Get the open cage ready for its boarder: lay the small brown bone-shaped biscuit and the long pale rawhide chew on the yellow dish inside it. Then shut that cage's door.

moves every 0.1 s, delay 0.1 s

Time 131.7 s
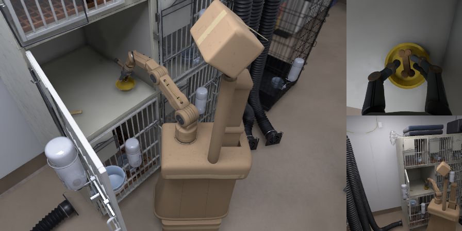C546 R422741556459587529549494587022t500485622i510518623m490524623e479691499

R501500504t500508497i500490496m500492498
hold
Rt500509497i500490497
R500500500i500491497
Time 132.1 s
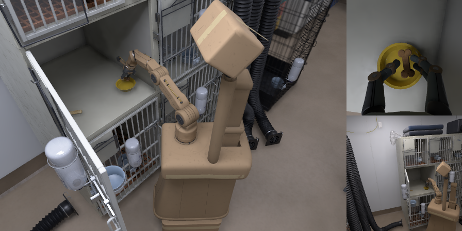C546 R423741558460586531551493586022t500485622i510518623m490524623e479692500

hold
hold
R499506500
R499514499
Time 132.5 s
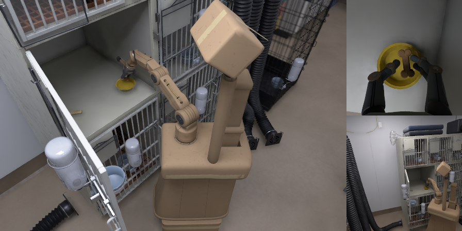C546 R423742558460586531551493586022t500485622i510518623m490524623e479692500

R499521498
R499523498
R500517499
R500510500
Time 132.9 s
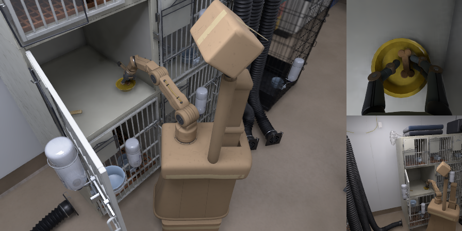C546 R423750558460586531551493586022t500485622i510518623m490524623e479692500

hold
hold
hold
Rt500505499i500495499m500496500
Rt500499500i500499500m500499500
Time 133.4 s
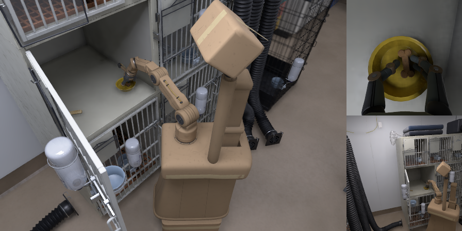C546 R423751558460586531551493586022t500485622i510518623m490524623e479693500

Ri500501500m500501500
Rt500498500i500502500m500502500
Rt500498500i500503500m500502500
Rt500497500i500504500m500503500
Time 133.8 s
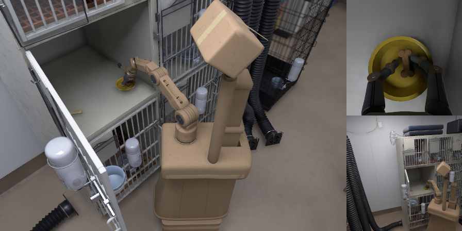C546 R423751558460586531551493586026t500483622i510519623m490526623e479693500

Rt500497500i500504500m500503500
Rm500503500
Rm500503500
hold
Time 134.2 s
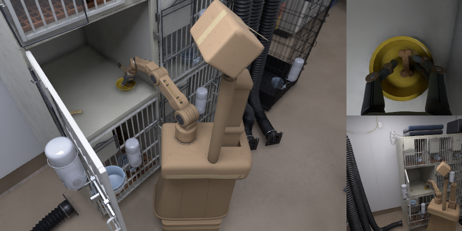C546 R423751558460586531551493586033t500479622i510524623m490529623e479693500

Rm500501500
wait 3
R500497500t500497500
R500490499t500496500m500498500
R501481499m500497500
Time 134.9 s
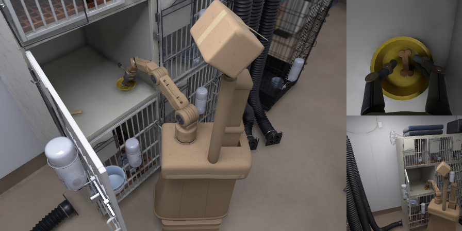C546 R423749558460586531551493586035t500477623i510524623m490529623e479692499

R502472498m500496500
R497470493500499501500m500496500
R488474484501496502500
R479483475503493504500t500499500i500501500m500499500
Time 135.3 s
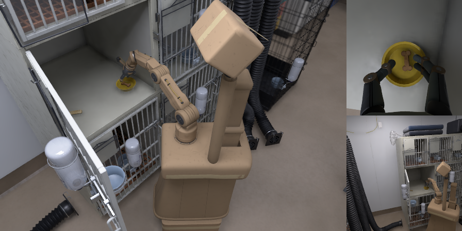C546 R420736553457585531548493588035t500475623i510524623m490525623e480687496

R471494467504490506500
R467501463504489507500t500498500i500502500m500501500
R465503462504489507500
R465503462504488507500t500498500i500502500m500502500
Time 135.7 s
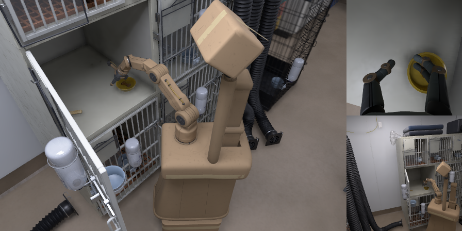C546 R408736538446579529536491593037t500474623i510525623m490525623e478681488

R465502463504488507500m500502500
R465503463505488507500t500498500i500502500m500503500
R465503462505488508500m500502500
R465503462504489508500t500497500i500503500m500502500
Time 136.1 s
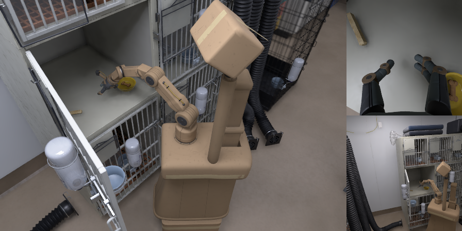C546 R392737522433571524520487597041t500472623i510527623m490527623e474681482

R465503463504489507500
R464503463504488507500m500502500
R464503463504488508500
R469502467504489507500t500499500i500502500m500502500
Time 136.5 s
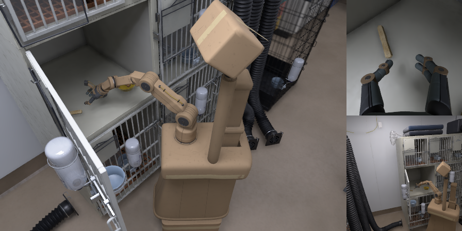C546 R377738505423562516505481598045t500470622i510529623m490529623e467685477

R476501476503492505500t500499500
R485500486501495503500i500501500
R493500494
R497500499500499501500
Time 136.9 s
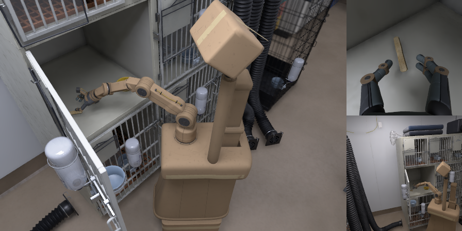C546 R370738497419558511498479598046t500469622i510530623m490530623e464689475

hold
hold
hold
R496504501499501500500
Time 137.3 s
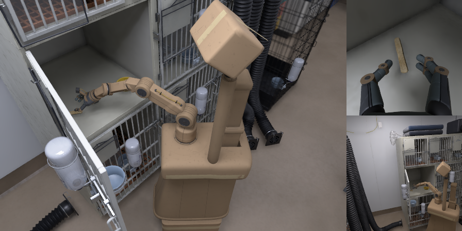C546 R370738497419557511498479598047t500469622i510530623m490530623e464689475

R491510501497502500500t500499500
R485516502495503501500
R482520503494504501500
R486520502496503501500
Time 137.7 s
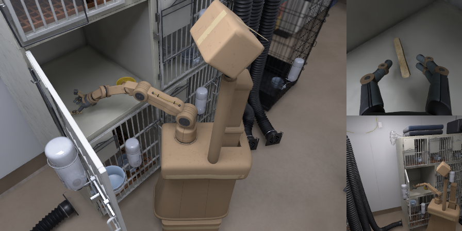C546 R364745498419558511502485599047t500469622i510530623m490530623e459700476

R491518502
R495516501499501500500
R497514501t500503500i500497500m500497500
R498510501t500505500i500495500m500495500
